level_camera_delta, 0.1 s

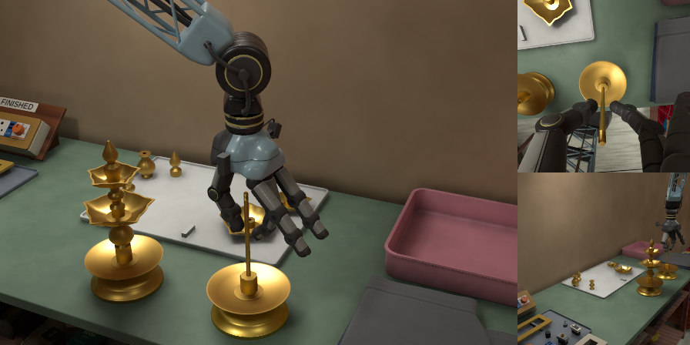R -30 589 939, 0 100 0, 83 0 -56, 20, tips 0 -22 176, 30 122 159, 0 20 178, -30 124 157. Base. Camera 780, -1 46 89, 100 2 0

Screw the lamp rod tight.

R501500501500448500501t500500500i500504496m500500500r500500500
